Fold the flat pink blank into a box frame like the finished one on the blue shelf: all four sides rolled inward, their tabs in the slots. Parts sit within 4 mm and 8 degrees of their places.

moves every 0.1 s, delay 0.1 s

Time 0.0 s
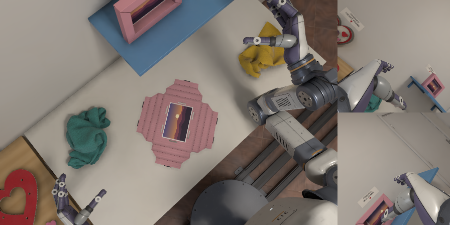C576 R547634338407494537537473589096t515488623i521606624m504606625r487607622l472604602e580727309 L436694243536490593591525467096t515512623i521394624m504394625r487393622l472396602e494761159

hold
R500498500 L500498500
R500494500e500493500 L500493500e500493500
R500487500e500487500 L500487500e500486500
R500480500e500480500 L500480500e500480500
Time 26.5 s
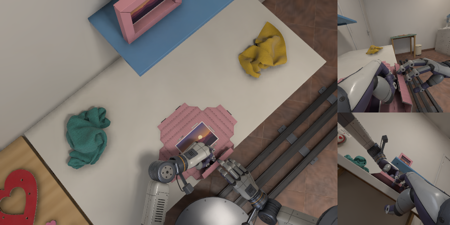C576 R546758257437548561466412534070t515509625i521581626m503607626r488581621l472586609e643705199 L536752266559580488442532425000t521456580i517450625m506456574r490460566l477461560e479721176

hold
hold
hold
hold
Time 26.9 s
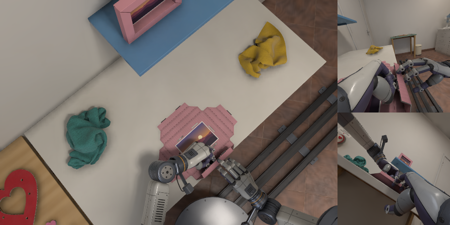C576 R545758257437547561466412534070t515509625i521581626m503607626r488581621l472586609e643705199 L536752266559580488442532425000t521456580i517450625m506456574r490460566l477461560e479721176

hold
Li497487502
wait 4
Ri504533493
Rr496535494
hold
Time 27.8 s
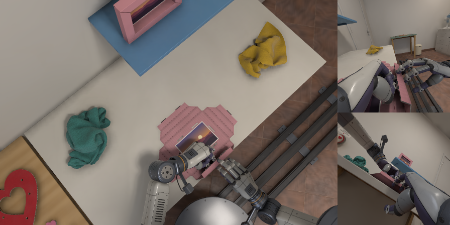C576 R545758257437547561466412534070t515509625i521581626m503607626r488581621l472586609e643705199 L536752266559580488442532425000t521456580i517450625m506456574r490460566l477461560e479721176

Li497487502
Ri504534494
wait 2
Ri504535493m502450492
Rr495535495
hold
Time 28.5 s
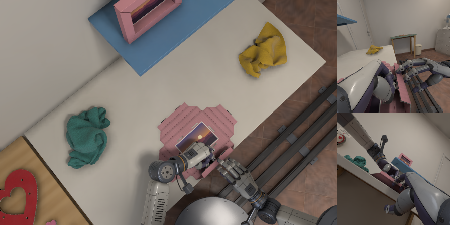C576 R545758257437548561466412534070t515509625i521581625m503607626r488582621l472586609e643705199 L536752266559580488442532425000t521456580i517449625m506456574r490460566l477461560e479721176

hold
hold
Ri505535493
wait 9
Ri506535493
hold
hold
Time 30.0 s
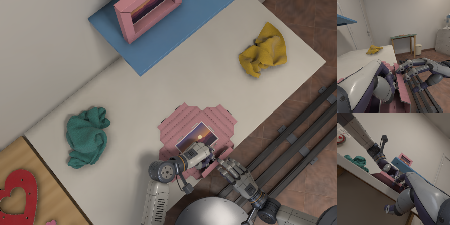C576 R545758257437548561466412534071t515509625i521581625m503607626r488582621l472586609e643705199 L536752266559580488442532425000t521456580i517449625m506456574r490460566l477461560e479721176

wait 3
R505504496501498499500e506497507 L503520497498500503500
R513510489500497498500e509494506 L502520497499499503500
R516513487499497498500m503450492r496533494 L502519498
R512515491498498497500t500505500i500509500m503479501r500507499l500494500 L501517499
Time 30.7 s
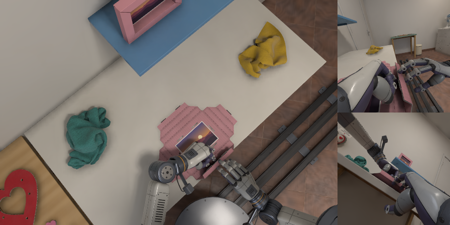C576 R548759255436548561466412533075t515509625i523587625m504610625r486590622l472586609e645704200 L536752266559580489443532425000t521456580i517449625m506456574r490460566l477461560e479721176

R508518496t500511500i496479504m500506500r503484503l500488500 L501512500498500504500
R507515501t500511500i496476505m498506500r503480504l500489500 L499506500499500505500i497491501
R505507506498499498500t500510500i498484501m498499500r502485501l500489500 L499498500501500506500i497492501
R505503508t500510500i499487500r501487500l500495500 L498490504504500506500i498494500
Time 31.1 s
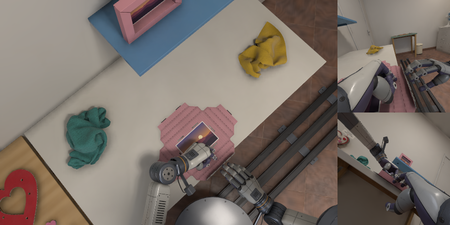C576 R551763253436549560464413533068t515518625i522590625m507611625r486595621l472576609e646703200 L537752266557581490442531425000t521456580i516442627m506456574r490460566l477461560e478721175

R505501508t500509500i499489500r501488500l500495500 L493485517507500508500i499499500
R504500507t500502500i500488500r500488500l500496500 L485487531510500510500i501507498
R503499508t500502500i500488500r500488500 L479493542512500512500i501509498
R502499509t499500500i500492500l500502500 L478501543513500512500i501509498e494482528
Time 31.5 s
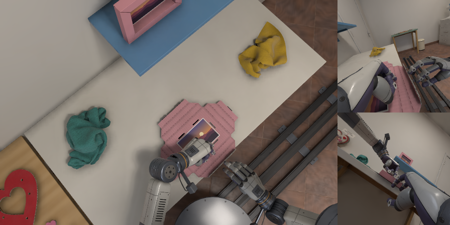C576 R553763256436549559463413533050t515527625i521575626m505611624r488578621l472568609e647702202 L533748272549587497439532427000t521456580i516443627m506456574r490460566l477461560e476719179

R503498509t500506498i500500499m499493501r500511500l500520500 L484507530e493485520
R503497509 L492511513502500501500e494491511
R503495509 L498512502e497496504
R502495508t500501500r500503500 L500511500e497498502
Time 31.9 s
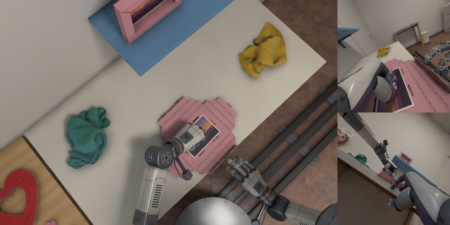C576 R554761259436550559463413534042t515532623i521569625m504607624r487582622l472584610e648701204 L527750285540591507436533431000t521456580i517452625m506456574r490460566l477461560e474713187

R501497505 L500512500e497498501
L499514500i500501500e498499501
Rm500499501 L499515499
Rt500502499i500498500m500498500r500499500l500499500 Li500498501
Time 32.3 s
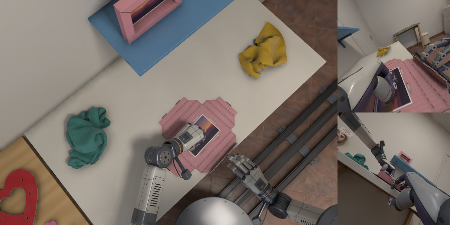C576 R555760261436550559463413534040t515532623i521570625m504604625r487585622l472587610e649701205 L527752285542591507436535431000t521456580i518454624m506456574r490460566l477461560e473712188

Ri500499500m500498500
Rt500501500r500499500l500499500
Li499497501
Li499496501
hold
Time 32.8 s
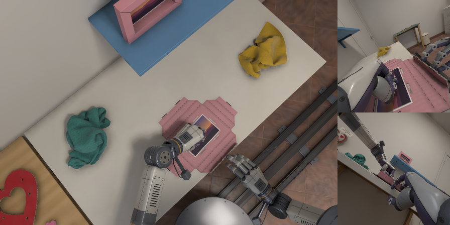C576 R555760261436550559463413534038t515534623i521569625m504604625r487584622l472586610e649701205 L527752285542591508436535431000t521456580i518454624m506456574r490460566l477461560e472712188

R500502503
R500502504
hold
Li499495502
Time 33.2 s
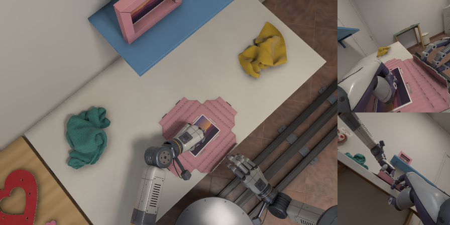C576 R555760261436550559463413534038t515534623i521569625m504605625r487584622l472586610e649701205 L527752285542591508436535431000t521456580i518454624m506456574r490460566l477461560e472712188

hold
hold
Li498495502
Li498494502
hold
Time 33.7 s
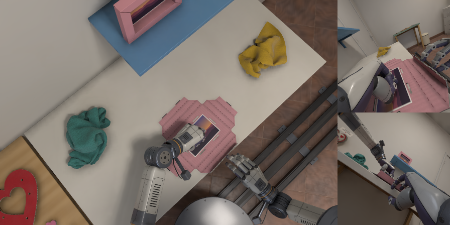C576 R555760261436550559463413533038t515534623i521569625m504605625r487584622l472586610e649701205 L527752285542591508436535431000t521456580i517453624m506456574r490460566l477461560e472712188

Li499495501
Li498494502
hold
Li498492502
Li498494502
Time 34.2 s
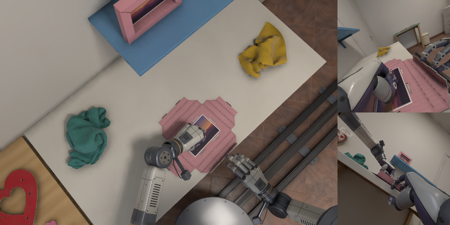C576 R555760261436550559463413533038t515534623i521569625m504605625r487584622l472586610e649701205 L527752285542591508436535431000t521456580i517453624m506456574r490460566l477461560e472712188

Li498493502
Li498492502
Li498494502
hold
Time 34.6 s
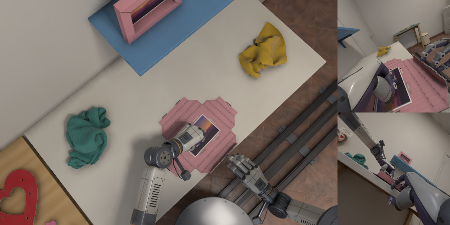C576 R555760261436550559463413533038t515534623i521569625m504605625r487584622l472586610e649701205 L527752285542591508436535431000t521456580i517453624m506456574r490460566l477461560e472712188

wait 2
Li498495502
Li498494502
hold
Li498493502
hold
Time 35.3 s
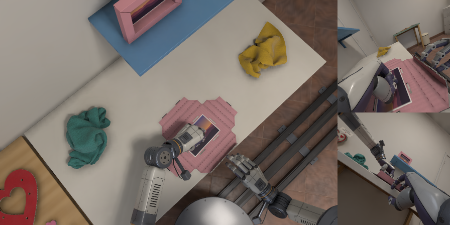C576 R555760261436550559463413533038t515534623i521569625m504605625r487584622l472586610e649701205 L527752285542591508436535431000t521456580i517453624m506456574r490460566l477461560e472712188

hold
hold
Li498493502
hold
hold
Li498492502
hold
hold
Li498491502
hold
Li498490502
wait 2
Li498489503
hold
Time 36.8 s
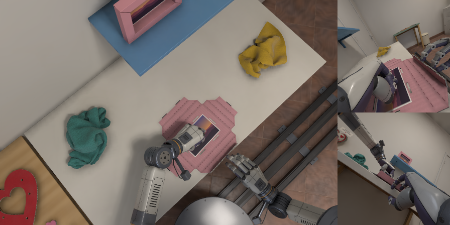C576 R555760261436550559463413533038t515534623i521569625m504605625r487584622l472586610e649701205 L527752285542591508436535431000t521456580i517453624m506456574r490460566l477461560e472712188

hold
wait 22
Li498490502
hold
hold
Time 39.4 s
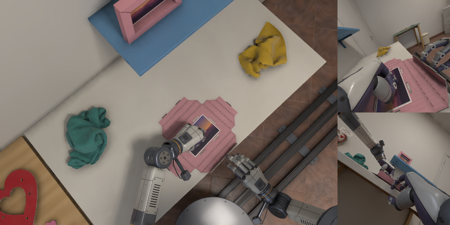C576 R555760261436550559463413533038t515534623i521569625m504605625r487584622l472586610e649701205 L527752285542591508436535431000t521456580i517452624m506456574r490460566l477461560e472712188

Li497489502
Li497488502
hold
Li497487503
hold
Rm500498501
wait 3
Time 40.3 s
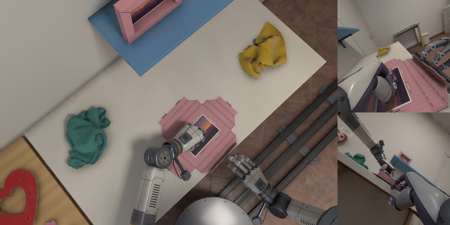C576 R555760261436550559463413533038t515534623i521569625m504605625r487584622l472586610e649701205 L527752285542591508436535431000t521456580i517452625m506456574r490460566l477461560e472712188

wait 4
Li497487503
hold
hold
R500501502
R503499498t500497500i500502500m500495500
R508497495t500488502i500507501m500489501l500501500 L500514501i497488503
R511497493499498499500t500479502i500513501m500483500r500501500 L500510501
R511498494498497498500t500480501i500512501m500485500 L500506500
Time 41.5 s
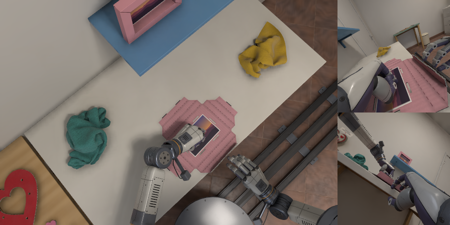C576 R556759260436550559463413534041t515530624i521572625m504599626r487584622l472586610e650699204 L527752285542591508436535431000t521456580i517452625m506456574r490460566l477461560e472712188

R510499494497496498500i500508500 L502505499
R510500494497496498500 L505505496i498490502
R511500492498496497500 L508504492i498494501
R510499492498496497500t500499500 L509504490i499498500
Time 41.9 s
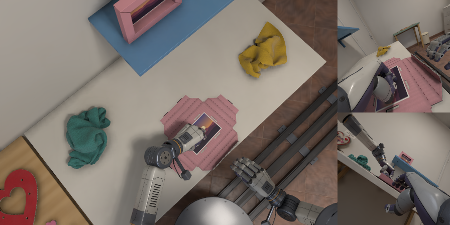C576 R560759257435554554459416535059t515510625i521584626m504585626r487585622l472587610e654694206 L527752284541591507436534431000t521456580i515441627m506456574r490460566l477461560e472713187

R507500495 L508503491i500503499
L506503493i500505499
L504503495i500507499
L502502497i501510498
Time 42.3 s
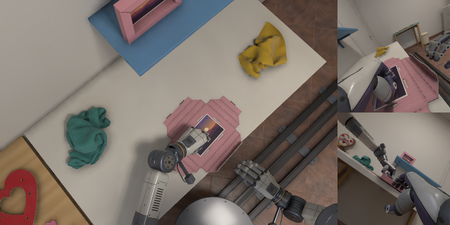C576 R563759255435556551456417535060t515510625i521585626m504584626r487585622l472587610e657691207 L530752282541591507436534431000t521456580i515438628m506456574r490460566l477461560e472714185

L501497498i501509498
L502491497498499500500
L511487493495496496500i500505499
L522489487491494492500i501505499
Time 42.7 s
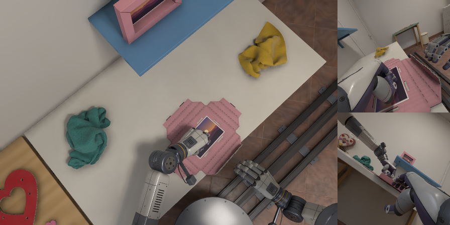C576 R563759255435556551456417535060t515510625i521585626m504584626r487585622l472587610e657691207 L531751281541591506436533430000t521456580i516447626m506456574r490460566l477461560e471714184

R500500500 L530497479488495488500
L530503476488497487500
L520505482492499491500
L508502492496500496500
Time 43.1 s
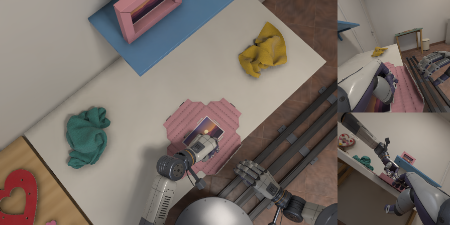C576 R563759255435556551456417535060t515510625i521585626m504584626r487585622l472587610e657691207 L541749273553585497446531422000t521456580i517452625m506456574r490460566l477461560e474717180

hold
hold
hold
hold
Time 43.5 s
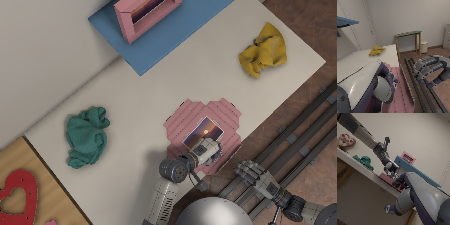C576 R563759255435556551456417535060t515510625i521585626m504584626r487585622l472587610e657691207 L543749271556583494447530421000t521456580i517452625m506456574r490460566l477461560e475718179

hold
R500499499 L500501500
R500499498
hold
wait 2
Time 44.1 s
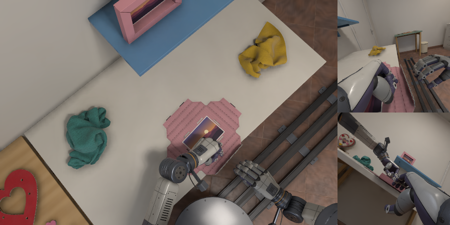C576 R563758254435556551456417535060t515510625i521585626m504584626r487585622l472587610e657691207 L543749271556583494447530421000t521456580i517452625m506456574r490460566l477461560e475718179

R498499506500500499500 L502504504
R496497512499500499500 L504509507500499500500
R493496514499500499500 L504515507
R492497511 L502519503
R492497508 L500517500
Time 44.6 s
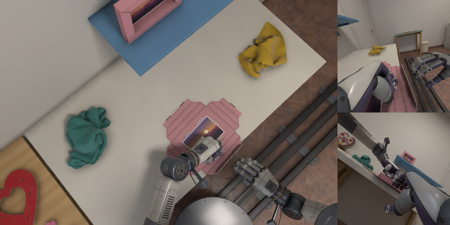C576 R561757257435557550455418535060t515510625i521585626m504584626r487585622l472587610e657691208 L544752273556583494447530421000t521456580i517452624m506456574r490460566l477461560e478718181

R492497508 L499520498i499498501
R492497509 L499520498
R493498509 Li499496501
R492500509 L499520497i499497501
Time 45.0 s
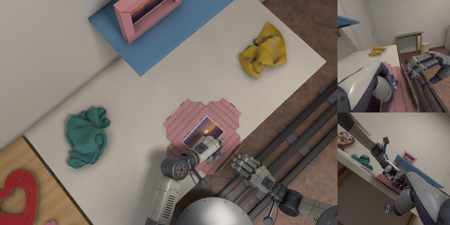C576 R558756260436557550455418535060t515510625i521585626m504584626r487585622l472587610e656693209 L545752274557582496448533421000t521456580i518456623m506456574r490460566l477461560e479718181

R492503509
R491505510m500501500 L500520497i499496501
R492508510 L500520497i499495502
R493510509 Li498492502
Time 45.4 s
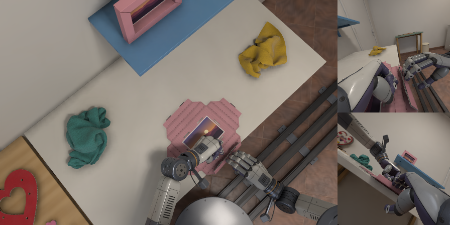C576 R556756263435557551455418535059t515510625i521584626m504583625r487585622l472587610e655695210 L545752274557582496448533421000t521456580i518455623m506456574r490460566l477461560e479719181

R495512507m500502501
R497513505m500501501 L500520497i498494502
R499513503i500499500
R500512502 Li498494502
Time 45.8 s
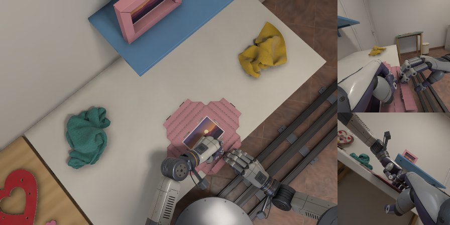C576 R554759264435556551456417534062t515510625i521586625m504587625r487585622l472587610e653698211 L545752273557582496448533421000t521456580i517454624m506456574r490460566l477461560e479719181

R500511503i500497500m499497501
R499509503i500496500
Ri500495500m500495501
Ri500494500m500494500 L501520498
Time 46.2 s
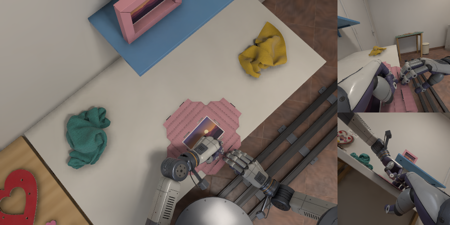C576 R554760264435555551456417534064t515509625i521588625m504589625r487586622l472587610e652699211 L545752273557582497448533421000t521456580i517453624m506456574r490460566l477461560e479719181

Rm500493500
Ri500493501m500492500r501498500
R500504502m500492500 L501519498i498494502
R502496501i500492501m500491500 L500518498
R505493499498500498500i500492500m500491500 L500517498
